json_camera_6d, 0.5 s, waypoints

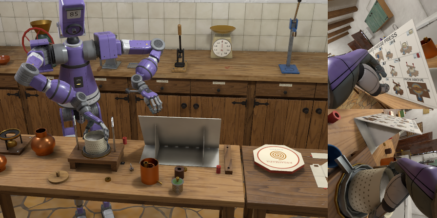R -359 152 1989, -7 98 -18, 99 5 -12, 96, tips 15 -9 123, 22 110 120, 4 111 124, -12 110 120. L -53 14 2154, 32 95 4, -52 14 84, 17, tips 15 -31 124, 21 -63 125, 4 -63 125, -13 -64 122. Base. Camera 1959, -2 -90 -43
{"right": {"position": [-0.359, 0.152, 1.989], "rotation": [0.109, 0.188, 0.976, 0.992, 0.046, -0.120], "gripper": 0.096, "thumb": [0.015, -0.009, 0.123], "index": [0.022, 0.110, 0.120], "middle": [0.004, 0.111, 0.124], "ring": [-0.012, 0.110, 0.120]}, "left": {"position": [-0.053, 0.014, 2.154], "rotation": [-0.791, 0.291, -0.539, -0.521, 0.141, 0.842], "gripper": 0.017, "thumb": [0.015, -0.031, 0.124], "index": [0.021, -0.063, 0.125], "middle": [0.004, -0.063, 0.125], "ring": [-0.013, -0.064, 0.122]}, "base": [0.000, 0.000, 0.000]}

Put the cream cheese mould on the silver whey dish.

{"right": {"position": [-0.359, 0.159, 1.993], "rotation": [0.109, 0.190, 0.976, 0.992, 0.046, -0.120], "gripper": 0.090, "thumb": [0.010, 0.015, 0.125], "index": [0.020, 0.097, 0.123], "middle": [0.005, 0.090, 0.126], "ring": [-0.011, 0.103, 0.122]}, "left": {"position": [-0.053, 0.014, 2.154], "rotation": [-0.791, 0.291, -0.539, -0.521, 0.142, 0.842], "gripper": 0.017, "thumb": [0.015, -0.031, 0.124], "index": [0.021, -0.063, 0.125], "middle": [0.004, -0.063, 0.125], "ring": [-0.013, -0.064, 0.122]}, "base": [0.000, 0.000, 0.000]}
